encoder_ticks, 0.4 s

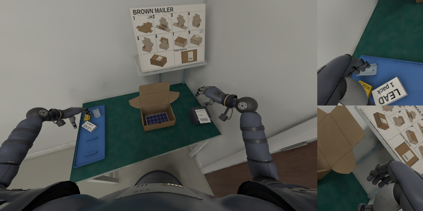R joints 6 30 6 114 61 -60 -38, 544 -256 996, 46 16 -87, 63 63 45, 50, tips 15 14 125, 21 79 126, 4 79 125, -12 80 122, -28 82 109. L joints -1 55 4 82 76 -59 -41, 479 503 858, 0 2 -100, -90 43 1, 96, tips 15 9 124, 21 -103 125, 4 -103 125, -12 -104 122, -27 -99 105. Torso joints 765. Base. Head 0 52. Camera 125 0 1469, 62 0 -79, 0 -100 0
2117,2391,2114,3344,2741,1366,1614,50,15,14,125,21,79,126,4,79,125,-12,80,122,-28,82,109,2042,2668,2097,2985,2918,1380,1581,96,15,9,124,21,-103,125,4,-103,125,-12,-104,122,-27,-99,105,765,0,0,2048,2048,2640

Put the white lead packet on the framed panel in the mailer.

2117,2391,2114,3345,2741,1366,1614,50,15,14,125,21,80,126,4,79,125,-12,80,122,-28,82,109,2048,2643,2090,2948,2928,1399,1532,70,15,-5,124,21,-91,125,4,-90,125,-12,-91,122,-28,-92,108,765,0,0,2048,2049,2638
